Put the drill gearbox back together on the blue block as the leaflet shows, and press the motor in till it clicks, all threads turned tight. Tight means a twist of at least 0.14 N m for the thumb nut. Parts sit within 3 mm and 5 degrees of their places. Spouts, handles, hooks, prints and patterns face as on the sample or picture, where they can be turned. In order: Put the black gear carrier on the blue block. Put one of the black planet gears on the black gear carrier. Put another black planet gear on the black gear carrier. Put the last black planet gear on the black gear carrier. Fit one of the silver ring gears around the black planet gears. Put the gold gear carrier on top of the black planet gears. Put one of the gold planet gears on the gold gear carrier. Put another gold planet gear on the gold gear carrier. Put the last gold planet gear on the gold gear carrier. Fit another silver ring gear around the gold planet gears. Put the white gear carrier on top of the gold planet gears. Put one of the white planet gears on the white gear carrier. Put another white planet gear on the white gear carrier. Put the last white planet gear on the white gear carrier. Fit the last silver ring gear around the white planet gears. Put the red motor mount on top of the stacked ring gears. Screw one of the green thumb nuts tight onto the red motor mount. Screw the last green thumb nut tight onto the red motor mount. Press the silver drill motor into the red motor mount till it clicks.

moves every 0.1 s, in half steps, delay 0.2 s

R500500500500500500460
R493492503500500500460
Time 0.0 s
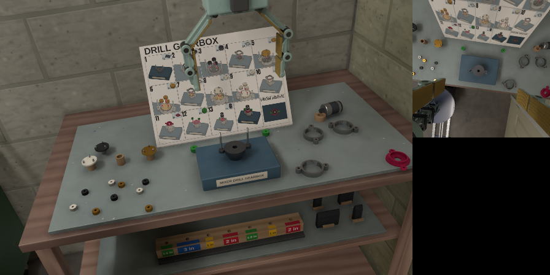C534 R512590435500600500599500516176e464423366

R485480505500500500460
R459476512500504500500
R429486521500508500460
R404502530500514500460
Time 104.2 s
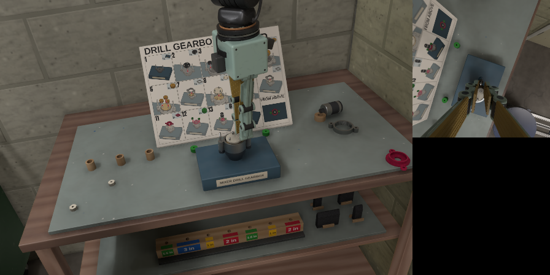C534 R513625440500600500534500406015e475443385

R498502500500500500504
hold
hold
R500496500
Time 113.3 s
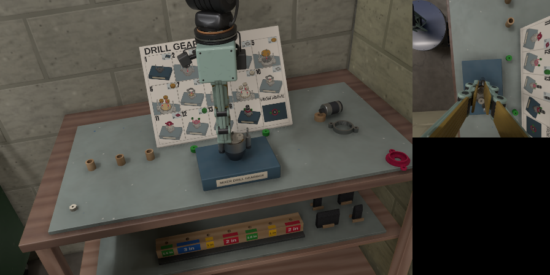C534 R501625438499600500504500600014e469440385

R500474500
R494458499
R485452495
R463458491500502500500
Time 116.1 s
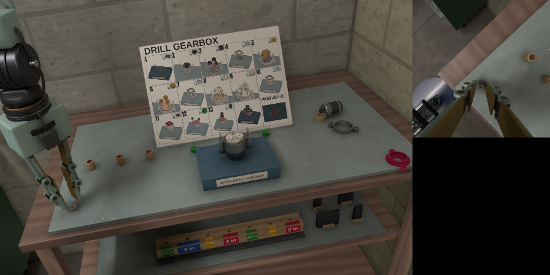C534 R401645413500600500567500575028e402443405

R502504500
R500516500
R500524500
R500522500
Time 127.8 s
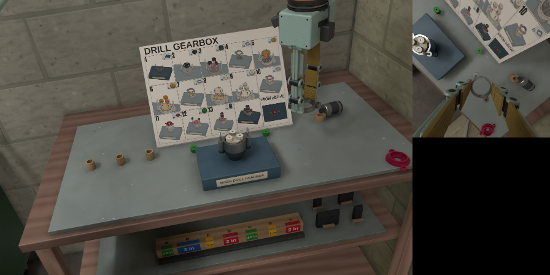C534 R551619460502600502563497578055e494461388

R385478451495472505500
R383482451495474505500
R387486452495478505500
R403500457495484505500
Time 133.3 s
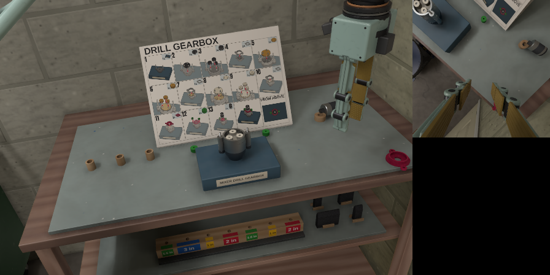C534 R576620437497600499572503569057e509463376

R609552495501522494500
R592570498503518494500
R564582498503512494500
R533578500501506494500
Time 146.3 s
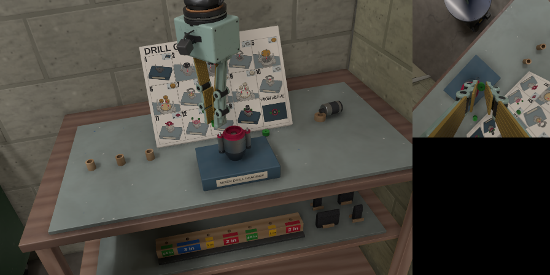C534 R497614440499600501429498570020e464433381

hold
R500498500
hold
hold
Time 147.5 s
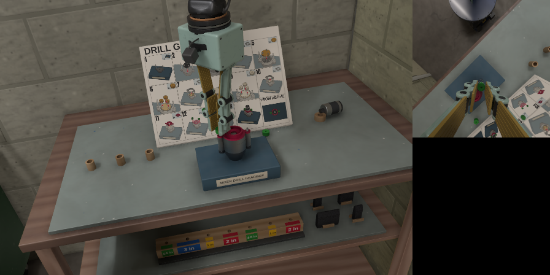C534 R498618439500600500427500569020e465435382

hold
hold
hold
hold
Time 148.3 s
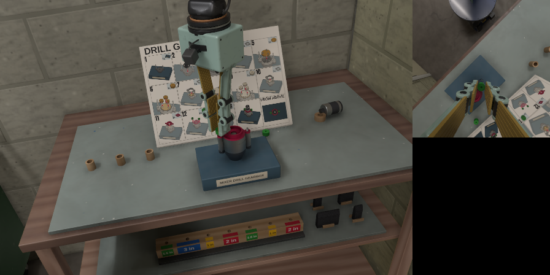C534 R498619439500600500429500571020e465436383

R500500502500580500500
R500500500500580500500
R500500500500582500500
R500500500500584500500
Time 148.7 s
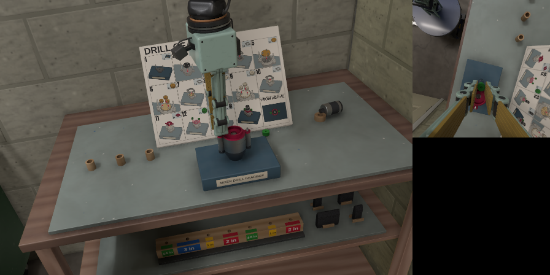C534 R498619439500600500481500598020e465436383

R500500500500582500500
R500500500500582500500
R500500500500582502500
R500500500500582502500
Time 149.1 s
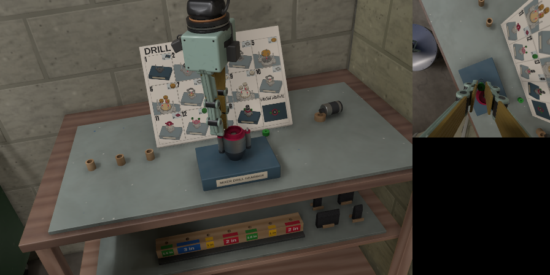C534 R498619439500600500542500591020e465435383

R500500500500582500500
R500500500498582500500
R500500500498582502500
R500500500500582502500
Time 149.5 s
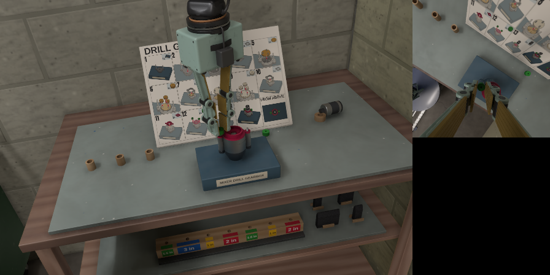C534 R498619439500600500587500550020e465435383

R500500500502584502500
R500500500500582502500
R500500500500582502500
R500500500500582502500
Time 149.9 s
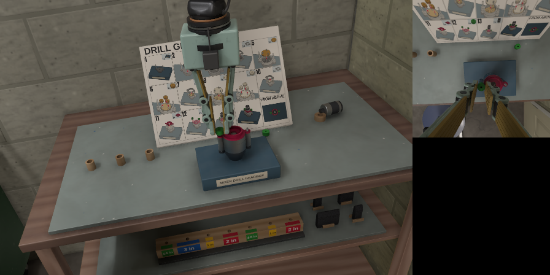C534 R498619439500600501599500490020e465436383

R500500500500582500500
R498500500500582500500
R498500500500584502500
R500500500500584502500
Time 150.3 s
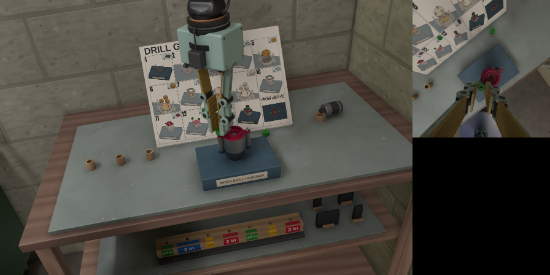C534 R498619439500600500575500434020e465436383

R500500500500582502500
R498500500500582500500
R498500500500582500500
R498500500500582500500
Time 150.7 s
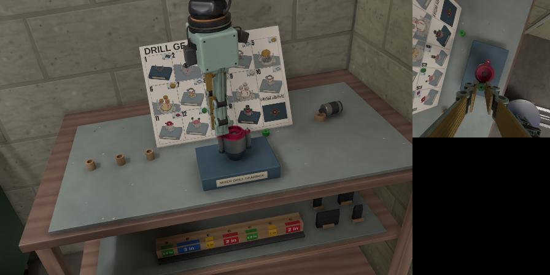C534 R498619439499600500522500403020e466436383

R500500500500582502500
R498500500500582502500
R498500500500584502500
R498500500500582500500
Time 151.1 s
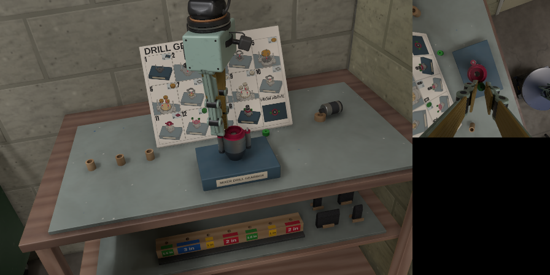C534 R498619439500600500462500408020e465436383

R498500500500582500500
R500500502500582502500
R500500502500582502500
R500500502500582500500
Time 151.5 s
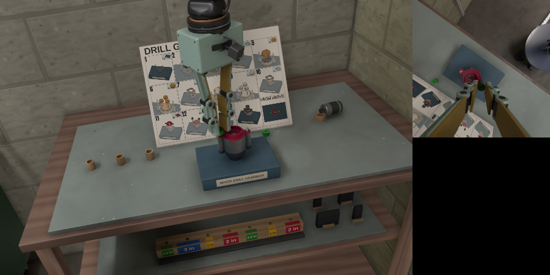C534 R498619439500600500415500448020e465436383

R500500502500582502500
R500500502500582502500
R500500502500568500510
R500500502500536500506
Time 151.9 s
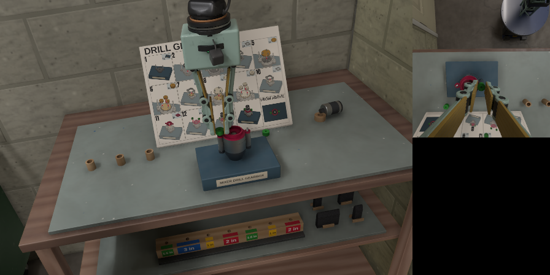C534 R498619439500600500400500499020e465436383

hold
R500500500
hold
hold
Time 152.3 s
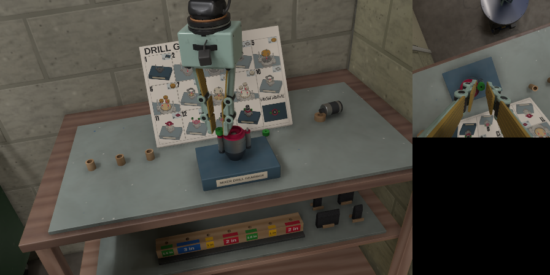C534 R498619439500600500405500531027e465436383

hold
R500500500500466498500
R500500500500432498500
R500500500500418500500
R500500500500418500500
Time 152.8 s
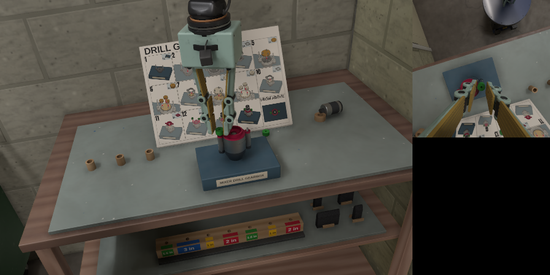C534 R498619439500600500402500521027e465436383

R500500500500420500500
R500500500500420500500
R500502500500420500500
R500500500500420500500
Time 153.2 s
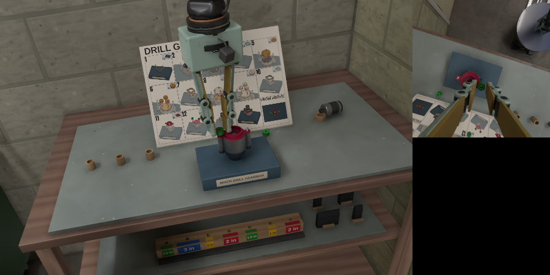C534 R498619439500600500408500461027e465436383

R500500500500420500500
R500500500500418500500
R500500500500420500500
R500500500500420500500
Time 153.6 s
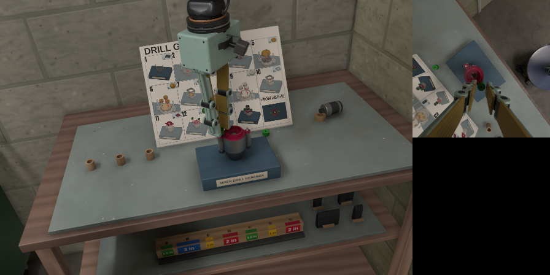C534 R498619439500600500440500420027e465436383

R500500500500420500500
R500500500500420500500
R500500500500420500500
R500500500500420500500
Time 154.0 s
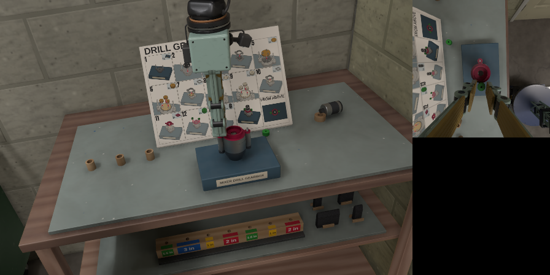C534 R498619439500600500504500400027e465436383

R500500500500420500500
R500500500500420500500
R500500500500420500500
R500500500500418500500
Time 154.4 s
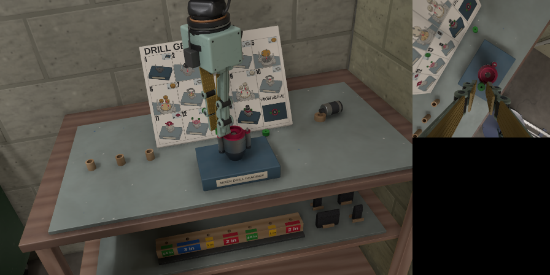C534 R498619439500600500561500420027e465436383

R500500500500418498500
R500500500500420498500
R500500500500420500500
R500500500500420500500
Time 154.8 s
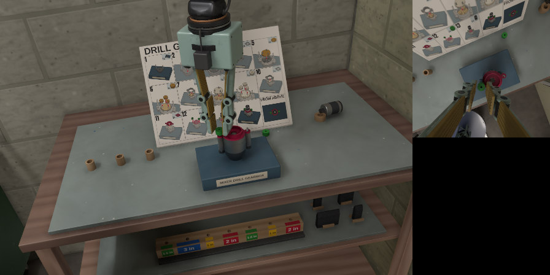C534 R498619439500600500593500463027e465436383

R500500500500420500500
R500500500500420500500
R500500500500420500500
R500500500500420500500
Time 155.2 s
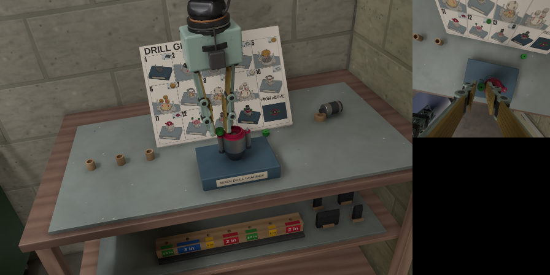C534 R498619439500600500596500530027e465436383

R500500500500420500500
R500500500500420500500
R500500500500420500500
R500500500500420500500
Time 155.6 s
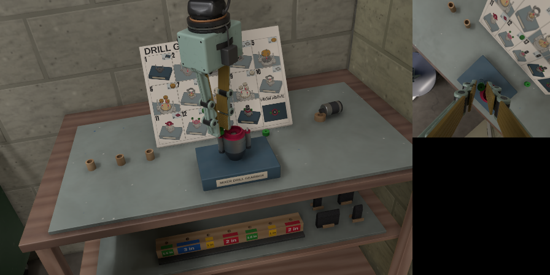C534 R498619439500600500562500579027e465436383

R500500500500420500500
R500500500500418500500
R500500500500420500500
R500500500500420500486
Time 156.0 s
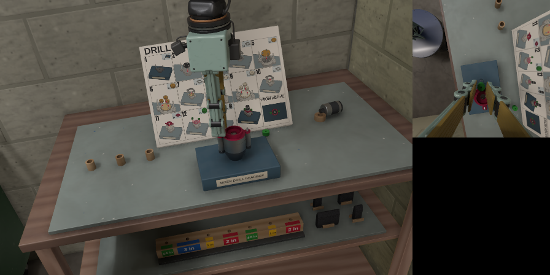C534 R498619439500600500506500600027e465436383

R500500500500440500500
R500500500502474500500
hold
hold
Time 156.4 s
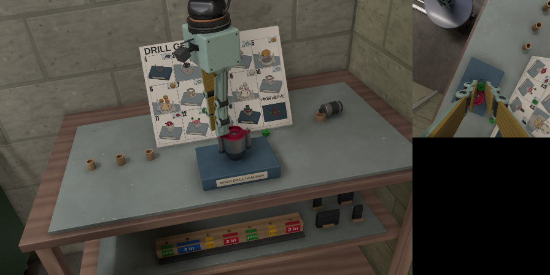C534 R498619439500600500456500590022e465436383

R500500500500522500500
R500500500500554500500
R500500500500574500500
R500500500500580500500
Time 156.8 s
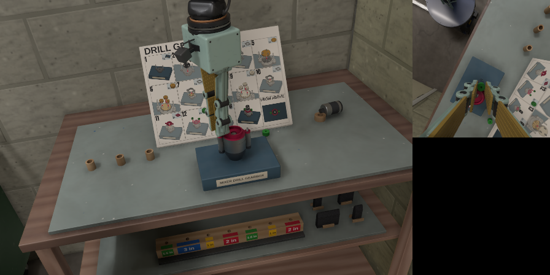C534 R498619439500600500456500590021e465436383

R500500500500580500500
R500500500500580500500
R500500500500580500500
R500500500500582500500
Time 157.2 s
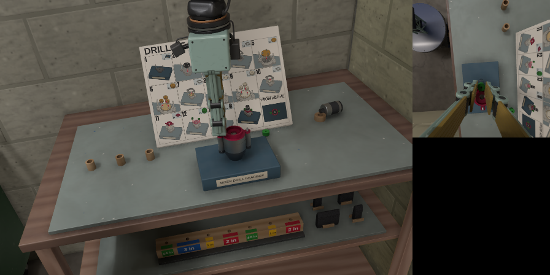C534 R498619439500600500513500599021e465436383

R500500500500582500500
R500500500500580500500
R500500500500580500500
R500500500500580500500
